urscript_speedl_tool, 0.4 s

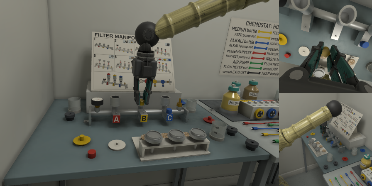R 25 217 643, 0 100 0, 98 0 21, 21. Camera 362, 2 29 96, 100 -8 0

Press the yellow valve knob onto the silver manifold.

speedl(in_tool([0.097, 0.058, 0.063, 0.00, 0.00, 0.00]), a=5)
rq_move(230)
